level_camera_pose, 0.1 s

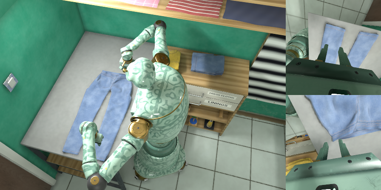R -139 1385 1101, -1 100 0, -96 -1 27, 34. L -316 1344 518, 0 100 0, -96 0 27, 34. Base. Camera 1501, -2 84 54, 100 2 0
R465846525499600500404499527034 L421836379500600500404500527034 B500500500

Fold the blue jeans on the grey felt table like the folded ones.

R466851527499600500404499527034 L424845375500600500404500527031
